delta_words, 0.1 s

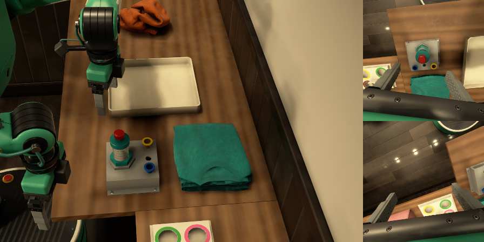R -236 810 558, 0 100 0, 11 0 99, 110. L -155 792 847, 0 100 0, 17 0 99, 90. Base. Camera 1077, 2 72 70, 100 -3 0

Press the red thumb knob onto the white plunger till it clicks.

done
